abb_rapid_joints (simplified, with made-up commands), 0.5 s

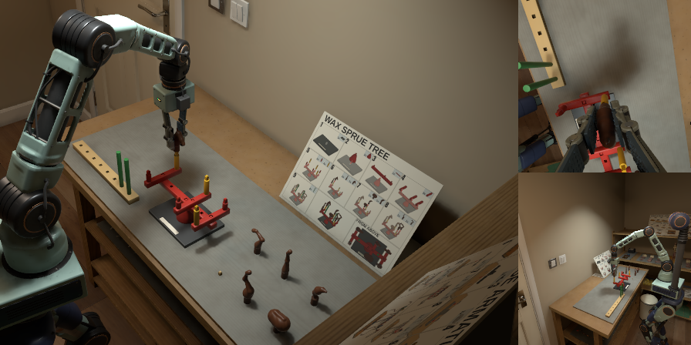R joints -17 27 15 97 -8 57 -66, 477 233 211, 1 0 -100, 99 17 1, 23. Torso joints 369. Base. Camera -68 -945 1164, 45 63 -63, 85 -53 8
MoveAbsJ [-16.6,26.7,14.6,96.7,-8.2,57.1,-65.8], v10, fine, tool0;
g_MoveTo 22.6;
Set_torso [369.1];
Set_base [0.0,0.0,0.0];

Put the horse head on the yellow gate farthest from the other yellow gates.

MoveAbsJ [-16.7,27.9,14.4,97.8,-8.6,54.9,-65.5], v40, fine, tool0;
g_MoveTo 0.0;
Set_base [0.0,0.2,0.0];
